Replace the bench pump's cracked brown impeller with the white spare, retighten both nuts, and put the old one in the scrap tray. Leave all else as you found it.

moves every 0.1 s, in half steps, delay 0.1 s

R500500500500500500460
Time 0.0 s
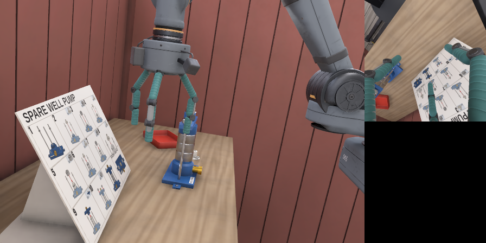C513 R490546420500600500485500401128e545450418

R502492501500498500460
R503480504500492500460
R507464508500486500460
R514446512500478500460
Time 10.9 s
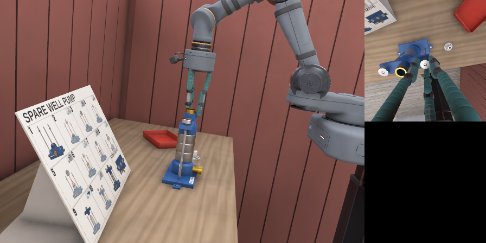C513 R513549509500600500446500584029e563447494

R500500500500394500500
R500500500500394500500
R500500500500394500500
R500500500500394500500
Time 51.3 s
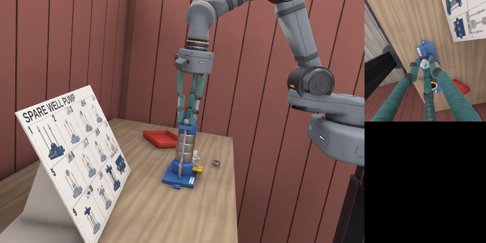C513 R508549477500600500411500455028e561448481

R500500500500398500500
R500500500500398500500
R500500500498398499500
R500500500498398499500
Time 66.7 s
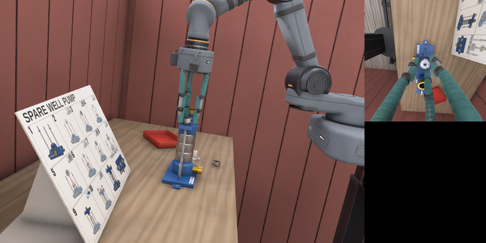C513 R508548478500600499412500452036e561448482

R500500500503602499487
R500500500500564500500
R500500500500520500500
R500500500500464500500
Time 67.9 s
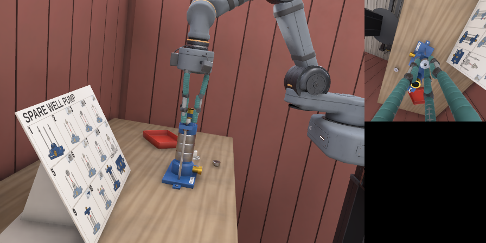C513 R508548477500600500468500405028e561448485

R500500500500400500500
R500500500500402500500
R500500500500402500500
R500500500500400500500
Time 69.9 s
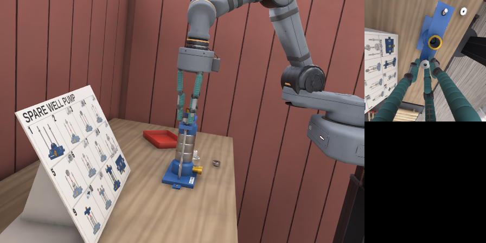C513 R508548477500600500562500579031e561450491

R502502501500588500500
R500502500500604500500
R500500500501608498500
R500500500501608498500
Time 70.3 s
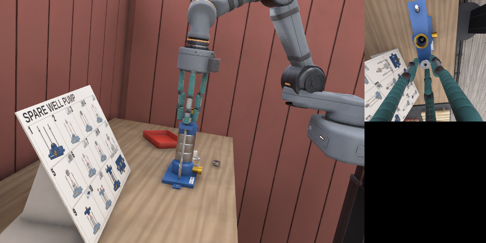C513 R508548478500600500597500525036e560449490

R500500500500610500500
R502500501500608500500
R500500500500608500500
R501500498500608500500
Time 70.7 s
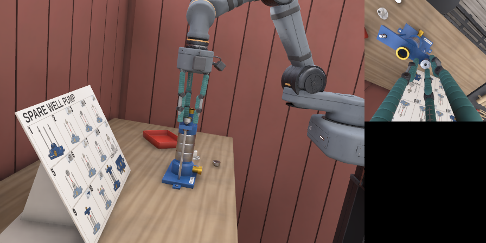C513 R508548478500600500584500445036e561449488

R501500498500608500500
R500500500502606501500
R499500502502608501500
R500500500500608500500
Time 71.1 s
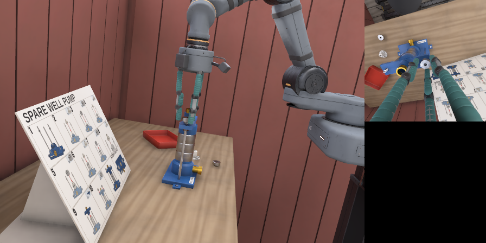C513 R508548478500600500517500401036e561448486

R500500500500608500500
R500500500500606500500
R500500500500606500500
R500500500500608500500
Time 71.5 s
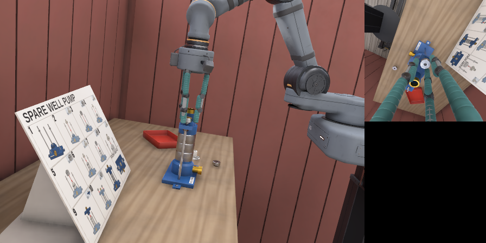C513 R508548478500600500431500427036e561448483

R500500500502610501500
R500500500502608501500
R501500498500600500487
R500500500500566500500
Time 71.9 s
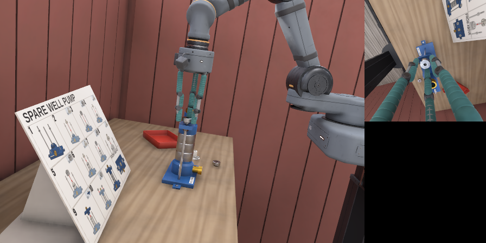C513 R508548478500600500400500491036e562448481

R500500500500518500500
R500498500500460500500
R500498500500414500500
R500498500500394500500
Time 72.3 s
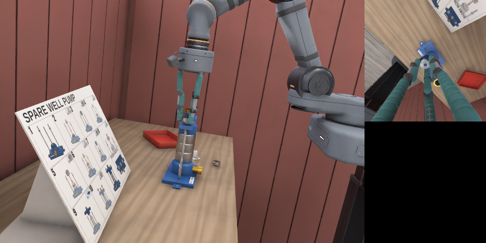C513 R508548477500600500401500488029e561448481

R500498500500392500494
R500498500500394500500
R500498500500392500500
R500498500500392500500
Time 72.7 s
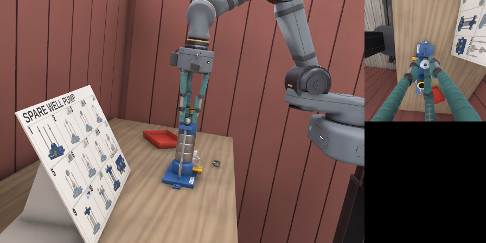C513 R508548477500600500441500420028e561448484

R500498500500392500500
R500498500500394500500
R500498500500394500500
R500498500500392500500
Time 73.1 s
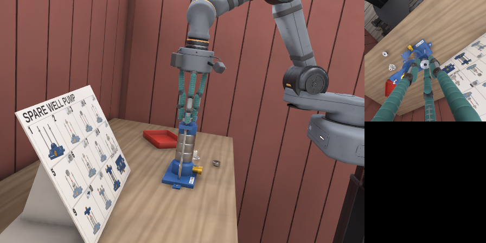C513 R508548477500600500518500402028e561448486

R500498500500392500500
R500498500500394500500
R500498500500392500500
R500498500500392500500
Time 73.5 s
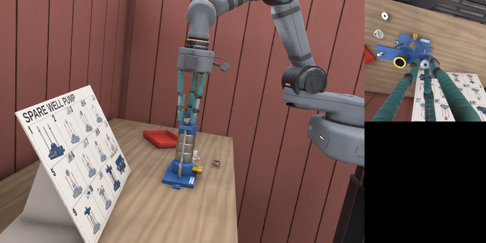C513 R508548477500600500584500446028e561449488

R500498500500392500500
R500498500500394500500
R500496500500394500500
R500496500500394500500
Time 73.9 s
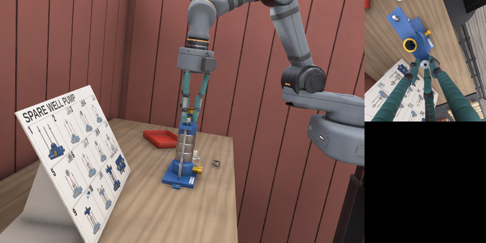C513 R508548477500600500597500525028e561449490

R502496501500400500500
R502500501500436500500
R500500500
hold
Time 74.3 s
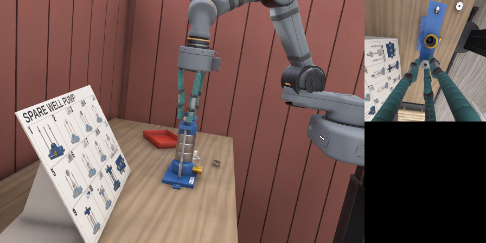C513 R508547477500600500567500575028e561450491

hold
R500488500
R500474500
R501462498501510498500
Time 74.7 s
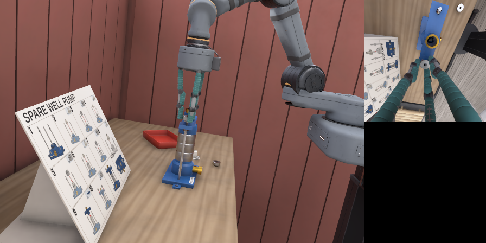C513 R508545477500600500567500574028e562449491

R500454491501520498500
R498456474500526500500
R497464458500532500500
R497480440500534500500
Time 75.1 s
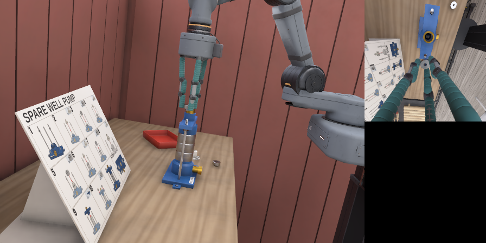C513 R508536474500600500578500563028e563448488

R496498428500536500500
R495514430500536500500
R495526439500534500500
R497536449500534500500
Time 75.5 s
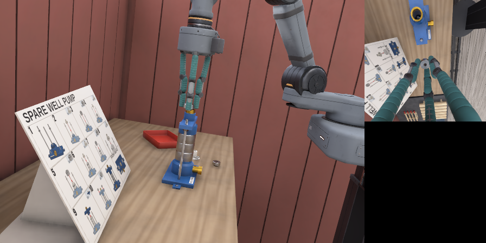C513 R507536459500600500592500539028e560450479

R498542456497536501500
R498548463497534501500
R498554470499534502500
R499560475500534500500
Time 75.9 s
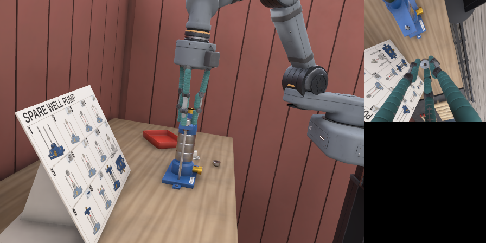C513 R507546450501600500599500514028e556453472

R499564479500534500500
R499568484499534502500
R500570487499536502500
R500574491499536502500
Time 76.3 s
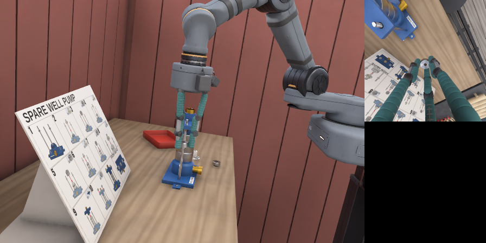C513 R506562445500600500599500487028e551459467

R498578495500534500500
R499580497500534500500
R499580497499534502500
R501574498499532502500
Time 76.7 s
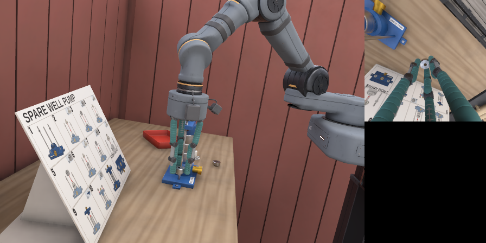C513 R506579444501600500592499461028e544467463

R500564500499526502500
R499546502499520502500
R499528502500512500500
R502512501
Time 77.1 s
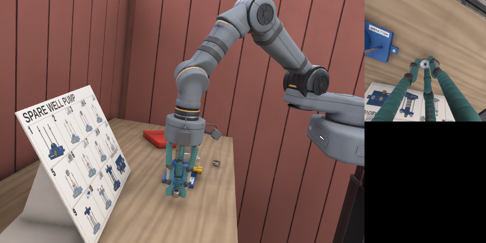C513 R506592444500600500583500444028e540474461

hold
hold
hold
R499512502
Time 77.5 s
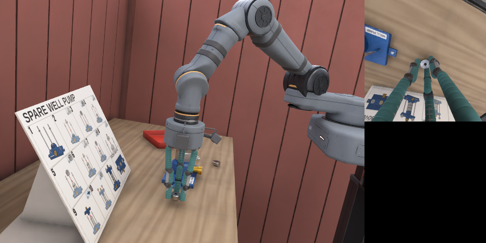C513 R506593444500600500583500444028e540474461

R500522500
R498520499
R500510500
R500504500499500502500
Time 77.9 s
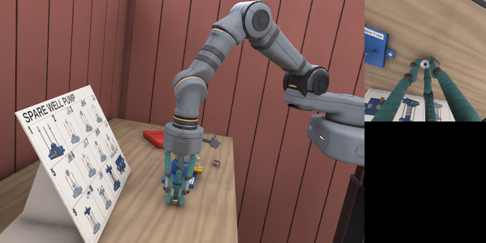C513 R506596444500600500583500444028e539476460

hold
hold
R498500499
hold
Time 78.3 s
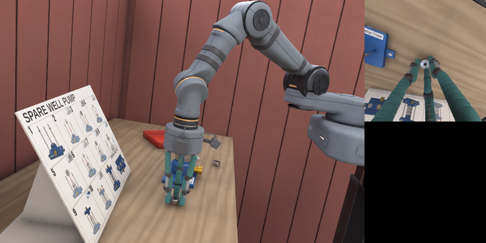C513 R506596444500600500583500444028e539476460

hold
hold
R500500500500500500514
hold
hold
